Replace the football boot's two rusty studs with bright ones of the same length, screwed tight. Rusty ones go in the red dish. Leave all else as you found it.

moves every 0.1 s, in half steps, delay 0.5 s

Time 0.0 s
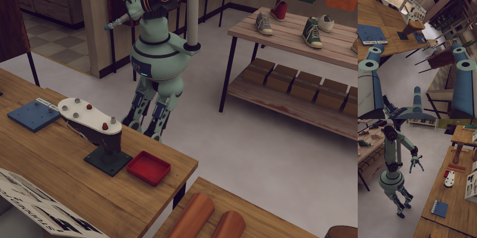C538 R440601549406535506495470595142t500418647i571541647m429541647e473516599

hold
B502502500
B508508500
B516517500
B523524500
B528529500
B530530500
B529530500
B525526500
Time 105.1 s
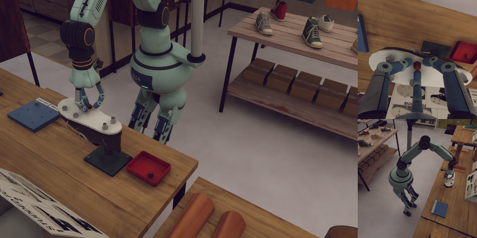C538 R435648454500600500555500417026t500479647i518511647m482510647e459538524

R500500500500620500500
R500500500500620500500
R500500500500618502500
R500500500502618502500
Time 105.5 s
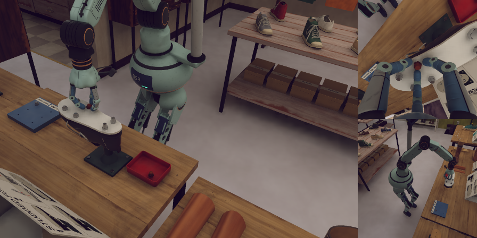C538 R435648454500600500469500405026t500479647i518511647m482510647e459538524

R500500500500620500500
R500500500500620500500
R500500500500620500500t500505500i495497500m504497500
R500500500500620502500
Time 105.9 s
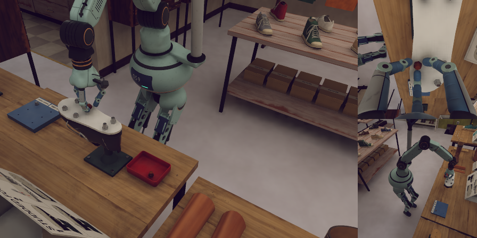C538 R435648454500600500406500465026t500479647i518511647m482510647e459538524

R500500500500610502500t500505500i495497500m505497500
R502500500500570500500t500503500i495497500m505498500
R500500500500524500500t500500499i495497500m505498500
Rt500499500i499500500m505497500
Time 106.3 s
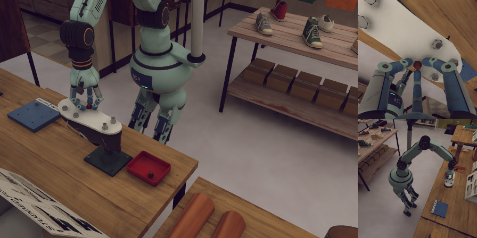C538 R435648454500600500414500552026t500479647i518511647m482510647e459538524

Rt500504498i495498497m504497497
R502500500500492500500t500508497i491495494m509495494
R500500500500450500500t500509496i488494493m510495493
R500500500500406498500t500507497i491495495m508496495
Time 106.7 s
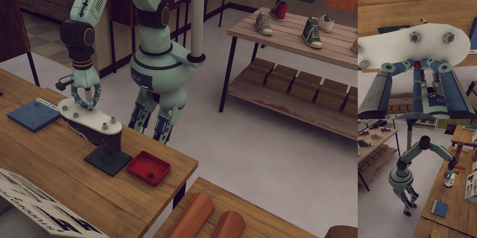C538 R436648454500600500462500593015t500484647i514508648m487508647e459538524

R500500500500386498500i491495495
R500498500500380500500t500507497i490494494m510495495
R500498500500378500500t500508497i489493494
R502498500500380498500i488493494m511494494
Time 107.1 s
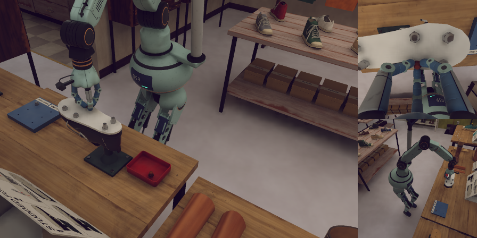C538 R435648454499600500456500590013t500485646i513507647m488506647e459538524

R500498500500382498500
R500500500500380500500
R500500500500380500500t500508496m512494494
R502498500500382498500
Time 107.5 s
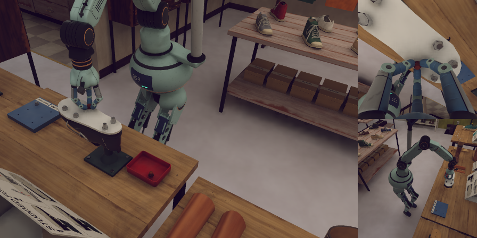C538 R435648454499600500403499526013t500485646i513507647m488507646e459538524

R502498500500380498500
R500498500500380500500
R500500500500380500500
R502500500500380498500
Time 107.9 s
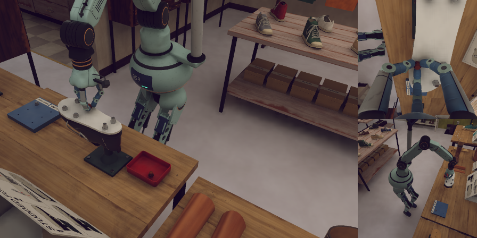C538 R435648454499600500419500441013t500486646i512508647m488507646e459538524

R502498500500378498500
R502498500500380500500m511495494
R502498500500382500500
R500498500500380500500m512495494
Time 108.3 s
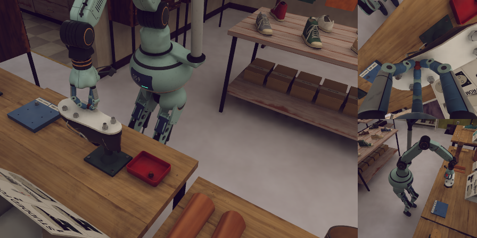C538 R435648454499600500495500400012t500486646i512508647m488507647e459538524

R500500502500380498500
R502498502500380498500
R502498500500380500500
R502498500498380500500t500507497i491495495m509496496
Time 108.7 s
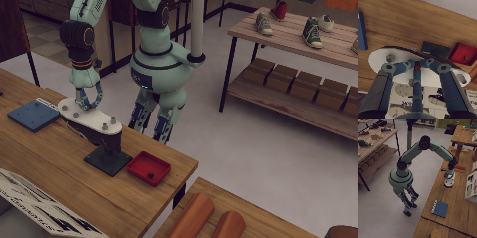C538 R435648454500600500575500434012t500486646i512507647m487507647e459538524

R500498502500382500500t500502499i497498499m503499499
R500500502500396500500t500499500i501501500m499501500
R500500500500480500500t500497500i503502500m497502500
R500500500500568500500t500495500i504502500m496503500
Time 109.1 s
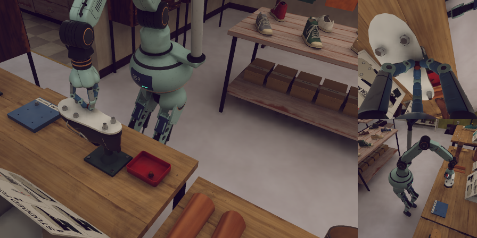C538 R435648454500600500598500518012t500486646i512507647m488507647e459538524

R500502500500612500500t500494500i505503500m495503500
R500502500500618500500t500497500i504502500
R500500500500620500500m498501500
R500500500500618500500
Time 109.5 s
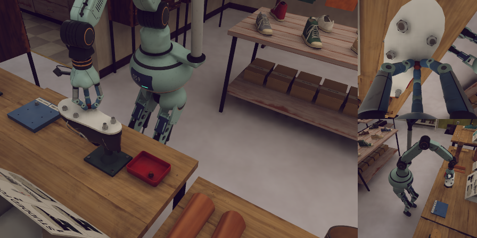C538 R435648454499600500560500580015t500484647i513508647m487507647e459538524

R500500500500618500500
R500500500502618500500
R500500500502620500500i500500499
R500500500500620502500
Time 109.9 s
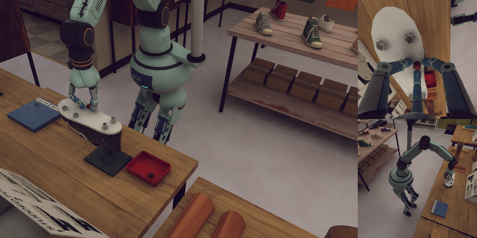C538 R436648454500600500600500501026t500479647i518511647m482510647e459538524

R500500500500620502500
R500500500500618500500
R500500500500620500500
R500500500500620500500
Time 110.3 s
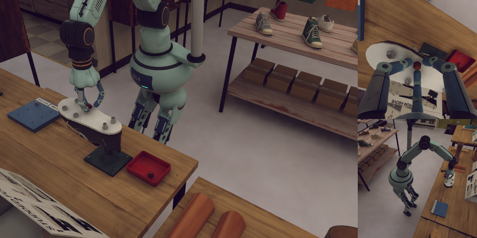C538 R436648454500600500572500431026t500479647i519511647m482510647e459538524

R500500500500618500500
R500500500500618500500
R500500500500618500500
R500500500500620500500
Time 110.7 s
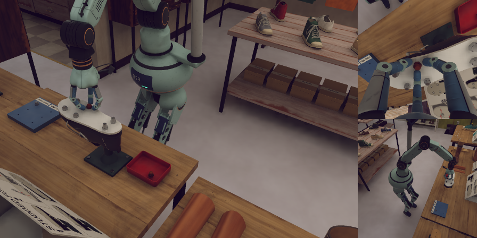C538 R436648454500600500490500400026t500479647i518511646m482510647e459538524

R500500500500620502500
R500500500500620502500
R500500500500618500500
R500500500500620500500t500505500i496498500m505497499
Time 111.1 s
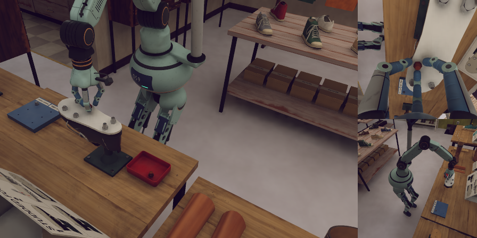C538 R436648454500600500417500445026t500479647i519511646m482510647e459538524

R500500500500618500500
R500500500500610500500t500505500m505497500
R500498500500568500500t500505500i496498500m504498500
R500500500500526500500t500501500i496498500m504498500
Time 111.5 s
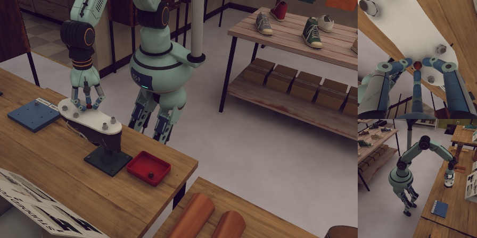C538 R436648454499600500405500531026t500479647i519511646m482510647e459538524

R500500500t500499500i496498500m505498500
Rt500503498i498498498m503498498
R500500500500492500500t500508497i494496496m507496496
R500500500500454500500t500510496i491495495m510495494
